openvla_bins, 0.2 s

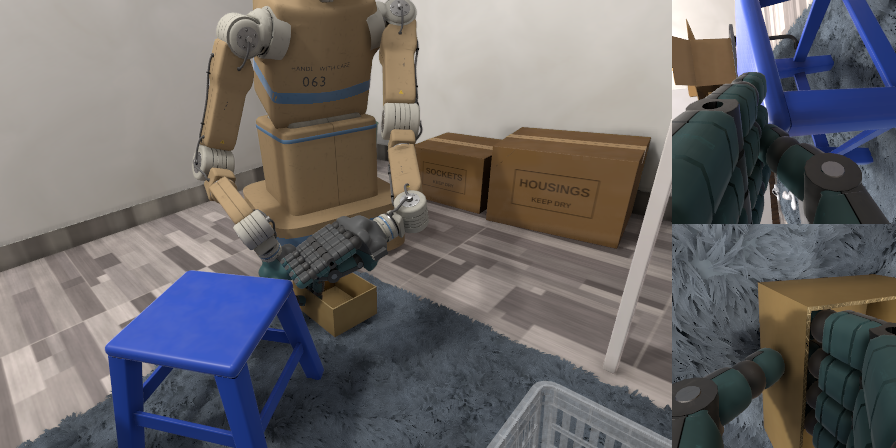R -90 196 1126, 39 69 62, 68 -66 31, 0, tips 0 -13 180, 43 13 183, 14 13 183, -14 13 183, -43 13 183. L -55 105 854, -84 50 -21, 34 79 51, 0, tips 0 -13 180, 43 -25 197, 14 -25 197, -14 -25 197, -43 -25 197. Camera 739, -7 -90 -43

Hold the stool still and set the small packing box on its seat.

121 116 115 128 123 126 0 128 128 128 128 128 128 128 128 128 128 128 128 128 128 128 125 125 129 128 131 130 0 128 128 128 128 128 128 128 128 128 128 128 128 128 128 128
